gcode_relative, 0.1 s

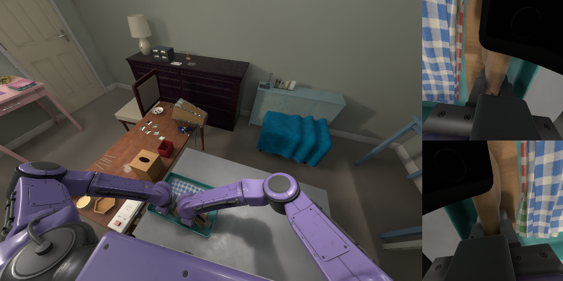R 273 142 21, 0 -1 -100, 99 -15 1, 26. L 288 267 21, 0 0 -100, -99 13 0, 24. Base. Camera 126 18 795, 64 15 -75, 23 -97 0

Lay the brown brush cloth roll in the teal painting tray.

T1 G91 G1 X0.0 Y0.0 Z0.0 A0.0 B0.0 C0.0 S40.8
T2 G91 G1 X0.0 Y0.0 Z0.0 A0.0 B0.0 C0.0 S38.9
